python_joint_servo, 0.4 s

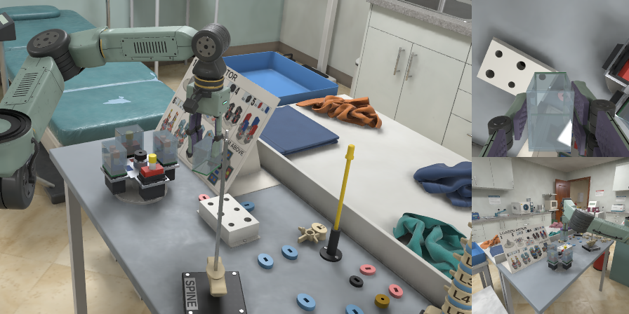R joints -66 107 74 105 70 101 103, 675 78 201, 1 0 -100, -54 84 0, 40. Torso joints 617. Base. Camera 165 -917 788, 45 75 -48, 88 -47 8
arm.servo_j([-1.146, 1.860, 1.283, 1.836, 1.215, 1.756, 1.802])
arm.gripper.move(0.040)
torso.move(0.617)
base.move(0.000, 0.000, 0.000)

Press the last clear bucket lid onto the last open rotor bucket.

arm.servo_j([-1.372, 1.872, 1.175, 1.924, 1.140, 1.814, 2.209])
arm.gripper.move(0.029)
